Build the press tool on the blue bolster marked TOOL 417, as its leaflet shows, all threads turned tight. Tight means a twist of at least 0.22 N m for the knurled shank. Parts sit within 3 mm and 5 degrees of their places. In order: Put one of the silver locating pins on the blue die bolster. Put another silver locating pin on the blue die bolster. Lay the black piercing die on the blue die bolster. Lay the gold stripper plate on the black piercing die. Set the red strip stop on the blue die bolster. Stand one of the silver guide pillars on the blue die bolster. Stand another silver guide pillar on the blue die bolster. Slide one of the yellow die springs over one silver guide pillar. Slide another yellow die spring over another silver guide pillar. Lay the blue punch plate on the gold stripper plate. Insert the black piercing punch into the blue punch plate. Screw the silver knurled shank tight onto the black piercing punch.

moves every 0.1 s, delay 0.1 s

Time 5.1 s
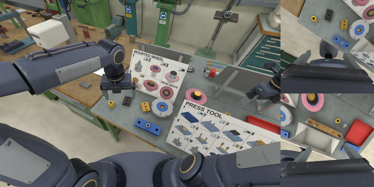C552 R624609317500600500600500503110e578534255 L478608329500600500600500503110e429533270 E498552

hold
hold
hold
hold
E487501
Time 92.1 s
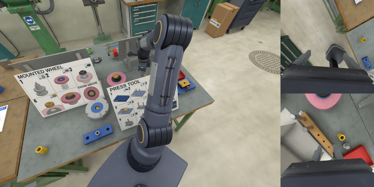C555 R504647393500600500517500599038e524543332 L350605198500600500523500597110e426534187 E448555

R454497469500490500500
R456499469500491500500
R460502470499492500500
R467505473499494500500
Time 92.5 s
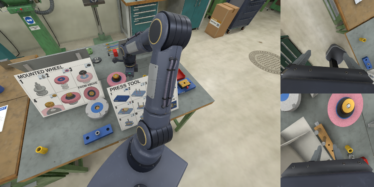C555 R482646378501600500501500600038e520540328 L350605198500600500523500597110e426534187 E448555

R476507480500496501500
R486508488500497501500
R493508493
R497506497
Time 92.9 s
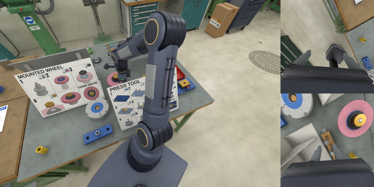C555 R474650372500600500497500600038e517541329 L350605198500600500523500597110e426534187 E448555

R499503499
hold
hold
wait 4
R501504500
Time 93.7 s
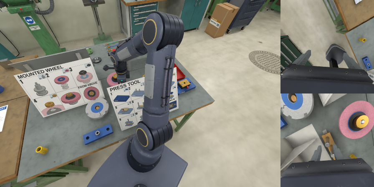C555 R474651372500600500497500600038e516541330 L350605198500600500523500597110e426534187 E448555

R501509500
R501517500
R501522500
R501524500
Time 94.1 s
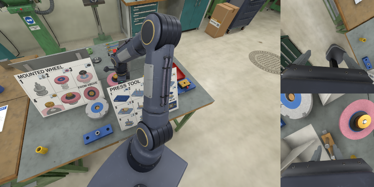C555 R474656372500600500497500600038e514544334 L350605198500600500523500597110e426534187 E448555

R501522499
R501516499
R501510499
hold
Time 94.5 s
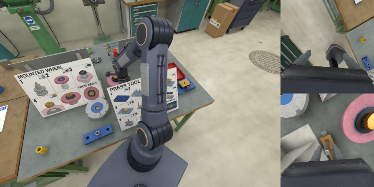C555 R474665372500600499497501600038e511547337 L350605198500600500523500597110e426534187 E448555

hold
hold
R501499500500500500462
hold
hold
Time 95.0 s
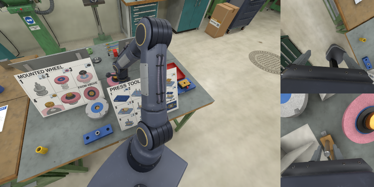C555 R474665372500600500497500600038e511547338 L350605198500600500523500597110e426534187 E448555

hold
hold
hold
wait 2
R501494499
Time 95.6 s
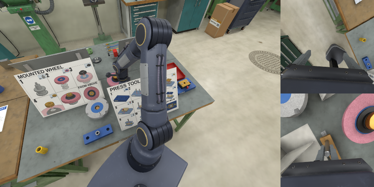C555 R474665372500600500497500600018e511547338 L350605198500600500523500597110e426534187 E448555

R501488499
R500481499
R500475500
R502467500
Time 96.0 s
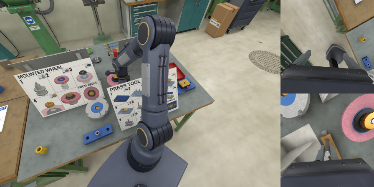C555 R474658372500600500497500600018e514544334 L350605198500600500523500597110e426534187 E448555

R504461501
R508455503
R512449506
R517449508500501500500
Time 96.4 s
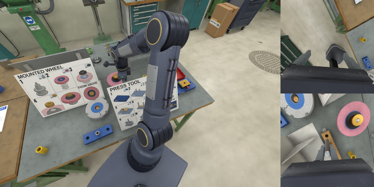C555 R476642373500600500497500600018e519540327 L350605198500600500523500597110e426534187 E448555

R522452510
R527454513
R531458514500501500500
R535463515
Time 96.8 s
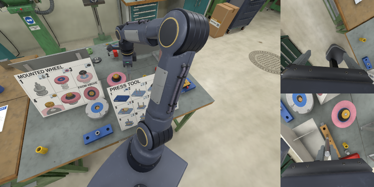C555 R486622378500600500498500600018e526536318 L350605198500600500523500597110e426534187 E448555

R539466517500501500500
R544471517
R545477516500501500500
R548482517
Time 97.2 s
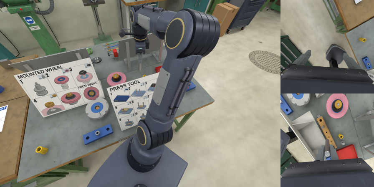C555 R506607386499600499499501600018e529534313 L350605198500600500523500597110e426534187 E448555

R550486517500502499500
R552492515
R552497514501501500500
R552502513501502500500
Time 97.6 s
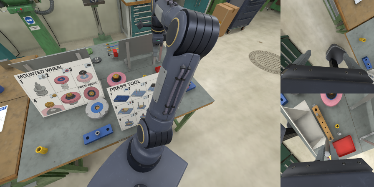C555 R528603393500600499501501600018e530536316 L349605198500600500523500597110e426534187 E448555

R552507512
R552512510
R552515509500501500500
R549518508500502500500
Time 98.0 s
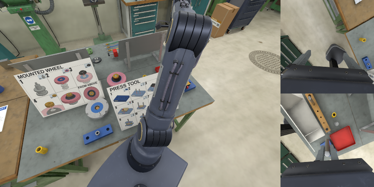C555 R547608398500600499503501600018e530538321 L349605198500600500523500597110e426534187 E448555

R549522507
R547526505501501499500
R546529504501502499500
R544531503
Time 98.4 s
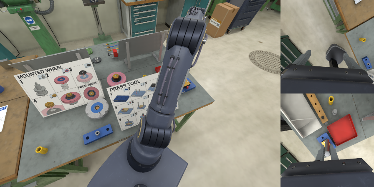C555 R568618401500600499505501600018e533544331 L349605198500600500523500597110e426534187 E448555

R541533502500501500500
R538535500500501500500
R537538500
R535540500
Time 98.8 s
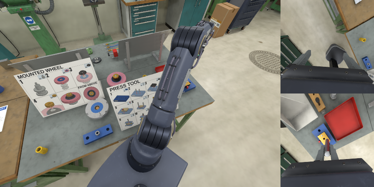C555 R585634402499600499507501600018e540554339 L349605198500600500523500597110e426534187 E448555

R532541500501501500500
R525537499
R519532498
R512524499500500499500
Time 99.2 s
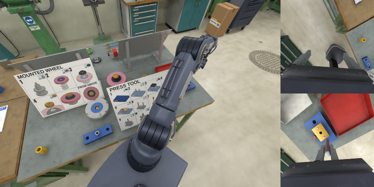C555 R598651402499600500508500600018e548566346 L349605198500600500523500597110e426534187 E448555

R507516499
R504509499
R502505499
R501501499
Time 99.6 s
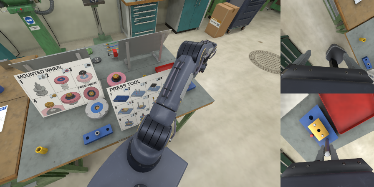C555 R601659402500600499508501600018e551572348 L349605198500600500523500597110e426534187 E448555

hold
R500499499
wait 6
R499498498
hold
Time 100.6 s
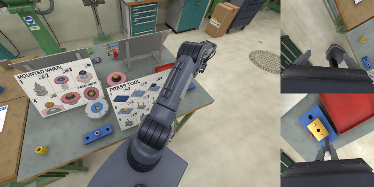C555 R601659402500600499508501600018e552572348 L349605198500600500523500597110e426534187 E448555

hold
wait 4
R501499499
R501500499
R501502498
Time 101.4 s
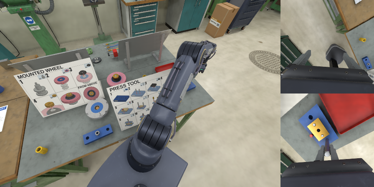C555 R601659402500600499508501600018e552572348 L349605198500600500523500597110e426534187 E448555

R500503498
R500504499
R500504499
R500505498
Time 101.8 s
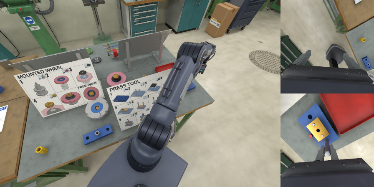C555 R601661402500600499508500600018e552573348 L349605198500600500523500597110e426534187 E448555

R500504498
R500504499
R500504499
R500504499
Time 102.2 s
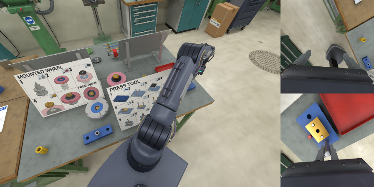C555 R601664402500600500508501600018e552574349 L349605198500600500523500597110e426534187 E448555

R500504499
R500503498
hold
hold
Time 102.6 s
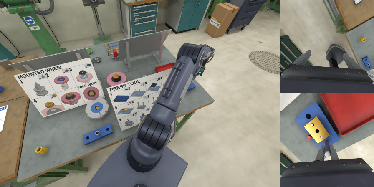C555 R601665402500600500508500600018e553575349 L349605198500600500523500597110e426534187 E448555

R500499499
hold
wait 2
R500499499501500500512
hold
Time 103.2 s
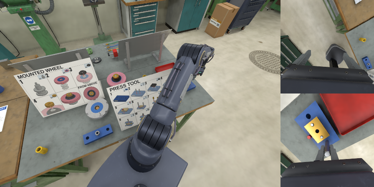C555 R601665402500600500508500600018e553575349 L349605198500600500523500597110e426534187 E448555

R500499499500500500500
hold
hold
hold
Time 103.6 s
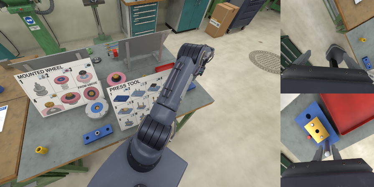C555 R601665402500600500508500600030e553575349 L349605198500600500523500597110e426534187 E448555

R500495499
R500490499
R500485499
R500481499
R500475499
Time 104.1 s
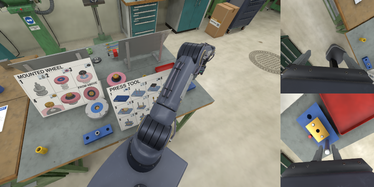C555 R601662402500600500508500600030e552573349 L349605198500600500523500597110e426534187 E448555

R498472499500500500508
R489469500
R477469501
R464471502
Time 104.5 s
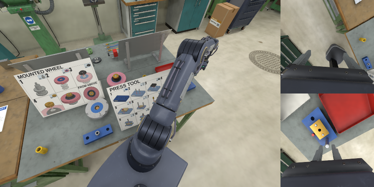C555 R599651402500600500508500600030e550567346 L349605198500600500523500597110e426534187 E448555

R455475501500499500500
R449478501
R447481500500499501500
R448486499500499501500
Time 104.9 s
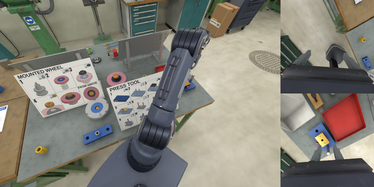C555 R578639404501600500507500600038e538553340 L349605198500600500523500597110e426534187 E448555

R447488497499498500500
R447490496499498500500
R447492495
R446494493500499501500
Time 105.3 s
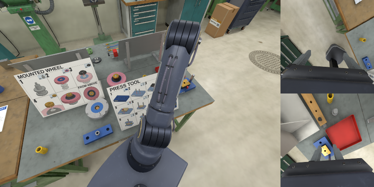C555 R558635403501600500505500600038e532547335 L349605198500600500523500597110e426534187 E448555

R446496491
R447499489500498500500
R448501487
R448504486500498500500
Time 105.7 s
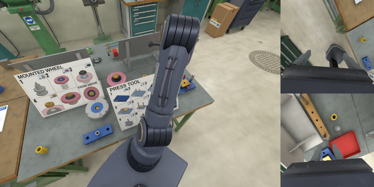C555 R534633400500600500503500600038e527542329 L349605198500600500523500597110e426534187 E448555

R448507483
R449510481500498501500
R452513479
R455516476500498500500
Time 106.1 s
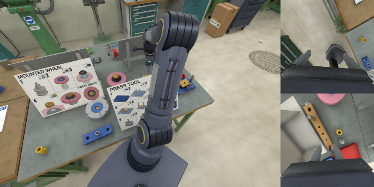C555 R509637392500600500500500600038e523539326 L349605198500600500523500597110e426534187 E448555

R459519474
R465520474500499501500
R473519477500499501500
R480516482
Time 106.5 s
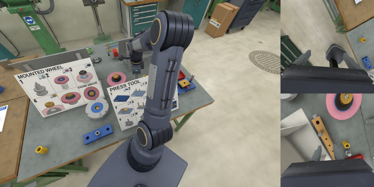C555 R493645382500600500498500600038e520539326 L350605198500600500523500597110e426534187 E448555

R488511488500499500500
R493507493
R496504496
R499502498
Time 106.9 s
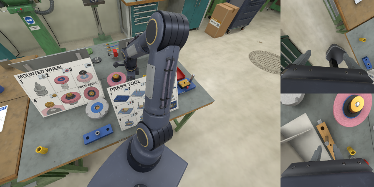C555 R487650377500600500497500600038e518540327 L350605198500600500523500597110e426534187 E448555

R500500499
hold
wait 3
R502500500
hold
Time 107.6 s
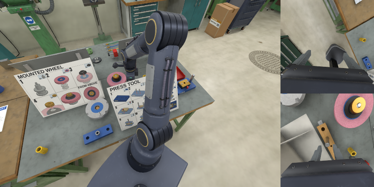C555 R487651377500600500497500600038e518540328 L350605198500600500523500597110e426534187 E448555

hold
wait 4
R501504500
R501509500
R501516500
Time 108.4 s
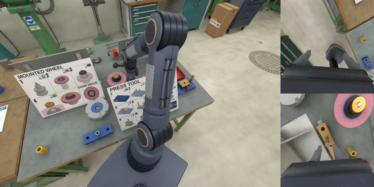C555 R487652377500600500497500600038e517540329 L350605198500600500523500597110e426534187 E448555

R501521500
R501523500
R501522499
R501516499
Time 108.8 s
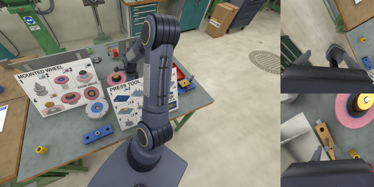C555 R487660378500600500497500600038e515543333 L350605198500600500523500597110e426534187 E448555

R501510499
R501504499
hold
hold
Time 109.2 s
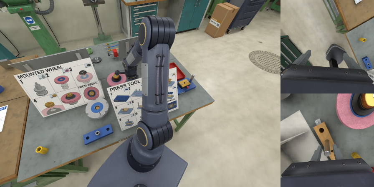C555 R487665377500600500497500600038e513545336 L350605198500600500523500597110e426534187 E448555

R500500500500500500462
hold
hold
R501499499
hold
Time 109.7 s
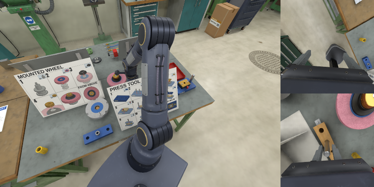C555 R487665378500600500497500600024e513545336 L350605198500600500523500597110e426534187 E448555

hold
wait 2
R501494500
R501488500
R500481500
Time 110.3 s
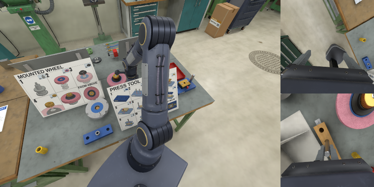C555 R487664378500600500497500600018e513545335 L350605198500600500523500597110e426534187 E448555

R501474499
R503467502
R507461505
R515458512500501500500
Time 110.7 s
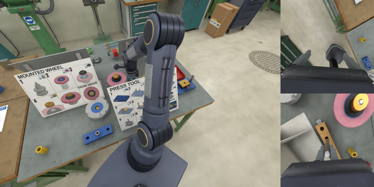C555 R488650379500600500497500600018e518540328 L350605198500600500523500597110e426534187 E448555

R523457517
R531459521500501500500
R536464521500502500500
R541469521
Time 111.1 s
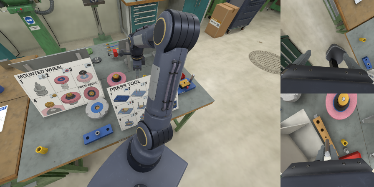C555 R499634386500600500498500600018e523538323 L350605198500600500523500597110e426534187 E448555

R545474519500501500500
R548478517500502500500
R550481514
R554485510501502500500
